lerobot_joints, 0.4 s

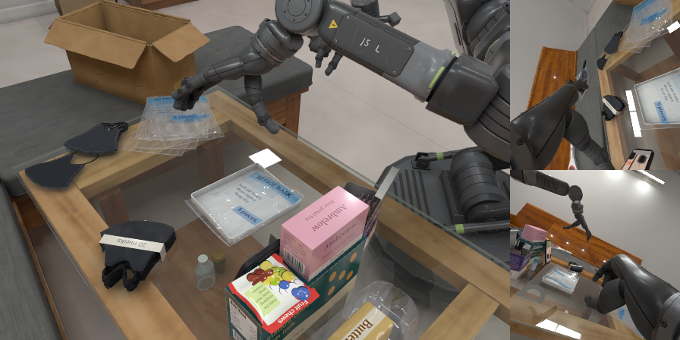R joints 102 43 -94 138 -2 -40 89, 469 59 197, 25 63 -74, 55 53 64, 18, tips 15 24 124, 15 69 125, 6 43 74, -10 40 66, -22 39 59. L joints -38 103 82 102 75 -69 1, 620 454 273, 10 36 -93, -95 31 2, 96, tips 15 36 106, 21 -130 107, 4 -130 108, -13 -131 104, -31 -125 84. Torso joints 24. Camera 476 1017 664, 13 -75 -65, -99 -17 0
{"right_j1.pos": 101.7, "right_j2.pos": 42.9, "right_j3.pos": -93.5, "right_j4.pos": 138.4, "right_j5.pos": -1.8, "right_j6.pos": -40.0, "right_j7.pos": 89.4, "right_grip.pos": 18, "right_thumb_x.pos": 14.9, "right_thumb_y.pos": 23.7, "right_thumb_z.pos": 124.3, "right_index_x.pos": 15.2, "right_index_y.pos": 69.4, "right_index_z.pos": 125.3, "right_middle_x.pos": 6.4, "right_middle_y.pos": 43.4, "right_middle_z.pos": 74.1, "right_ring_x.pos": -9.8, "right_ring_y.pos": 40.3, "right_ring_z.pos": 65.7, "right_little_x.pos": -21.6, "right_little_y.pos": 39.4, "right_little_z.pos": 59.4, "left_j1.pos": -38.4, "left_j2.pos": 103.4, "left_j3.pos": 82.0, "left_j4.pos": 101.6, "left_j5.pos": 74.8, "left_j6.pos": -69.3, "left_j7.pos": 1.3, "left_grip.pos": 100, "left_thumb_x.pos": 15.0, "left_thumb_y.pos": 36.2, "left_thumb_z.pos": 106.1, "left_index_x.pos": 21.1, "left_index_y.pos": -130.1, "left_index_z.pos": 107.3, "left_middle_x.pos": 3.8, "left_middle_y.pos": -130.3, "left_middle_z.pos": 107.8, "left_ring_x.pos": -12.7, "left_ring_y.pos": -130.7, "left_ring_z.pos": 104.1, "left_little_x.pos": -30.7, "left_little_y.pos": -124.9, "left_little_z.pos": 83.6, "t1.pos": 24.3}

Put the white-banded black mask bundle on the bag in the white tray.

{"right_j1.pos": 101.7, "right_j2.pos": 42.9, "right_j3.pos": -93.5, "right_j4.pos": 138.3, "right_j5.pos": -1.8, "right_j6.pos": -40.0, "right_j7.pos": 89.4, "right_grip.pos": 18, "right_thumb_x.pos": 15.0, "right_thumb_y.pos": 24.4, "right_thumb_z.pos": 124.1, "right_index_x.pos": 14.8, "right_index_y.pos": 69.3, "right_index_z.pos": 125.3, "right_middle_x.pos": 6.3, "right_middle_y.pos": 43.3, "right_middle_z.pos": 74.2, "right_ring_x.pos": -9.8, "right_ring_y.pos": 40.2, "right_ring_z.pos": 65.6, "right_little_x.pos": -21.0, "right_little_y.pos": 39.4, "right_little_z.pos": 58.7, "left_j1.pos": -41.4, "left_j2.pos": 106.6, "left_j3.pos": 79.2, "left_j4.pos": 96.5, "left_j5.pos": 72.0, "left_j6.pos": -62.5, "left_j7.pos": -2.5, "left_grip.pos": 100, "left_thumb_x.pos": 15.1, "left_thumb_y.pos": 36.2, "left_thumb_z.pos": 106.1, "left_index_x.pos": 21.0, "left_index_y.pos": -130.2, "left_index_z.pos": 107.2, "left_middle_x.pos": 3.9, "left_middle_y.pos": -130.3, "left_middle_z.pos": 107.8, "left_ring_x.pos": -12.6, "left_ring_y.pos": -130.8, "left_ring_z.pos": 104.1, "left_little_x.pos": -30.2, "left_little_y.pos": -124.2, "left_little_z.pos": 84.4, "t1.pos": 24.3}
